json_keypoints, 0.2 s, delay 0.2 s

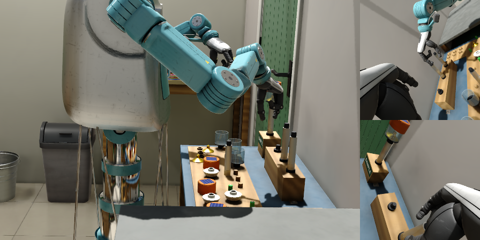R 463 15 981, 0 0 -100, 85 53 0, 21, tips 15 22 124, 15 72 125, 7 43 75. L 344 293 1063, 17 -20 -97, -60 75 -26, 72, tips 15 12 123, 15 -105 124, 6 -44 74. Base. Camera 134 -1652 1404, 3 97 -26, 100 -2 3
{"right": {"points": [463.0, 15.5, 1101.3, 445.9, 4.2, 981.3, 480.7, 26.1, 981.3], "thumb": [15.0, 21.6, 124.2], "index": [15.0, 71.9, 125.4], "middle": [6.6, 43.5, 74.5]}, "left": {"points": [324.2, 316.9, 1178.7, 316.5, 327.5, 1050.9, 371.9, 258.2, 1074.9], "thumb": [15.2, 12.3, 123.0], "index": [15.3, -105.4, 123.7], "middle": [6.3, -43.7, 74.5]}, "base": [0.0, 0.0, 0.000]}

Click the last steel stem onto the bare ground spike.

{"right": {"points": [380.2, 35.9, 1061.2, 362.8, 24.0, 941.3, 397.0, 47.4, 941.1], "thumb": [15.1, 21.2, 124.3], "index": [14.7, 72.2, 125.4], "middle": [5.7, 43.8, 74.8]}, "left": {"points": [324.3, 316.6, 1178.7, 316.7, 327.3, 1050.8, 372.1, 258.0, 1074.8], "thumb": [15.2, 12.0, 123.1], "index": [15.6, -105.7, 124.2], "middle": [6.3, -43.4, 74.3]}}
